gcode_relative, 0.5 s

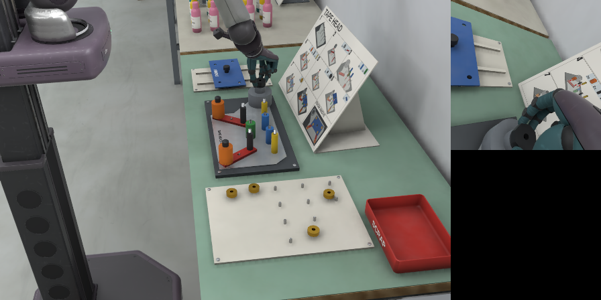R 561 258 89, 0 0 -100, 65 76 0, 28, tips 16 27 123, 23 69 125, 5 71 124, -10 40 63, -21 39 57. Base. Camera 330 -1174 845, 7 82 -57, 99 -11 -3

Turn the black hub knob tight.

G91 G1 X0.2 Y0.5 Z0.7 A-0.1 B-0.4 C-35.2 S12.4
M100 (thumb) 0.1 -0.8 0.3
M100 (index) 0.6 0.2 0.8
M100 (middle) 0.8 -0.8 1.1
M100 (ring) 0.1 0.9 -4.2
M100 (little) -0.5 0.3 -2.6
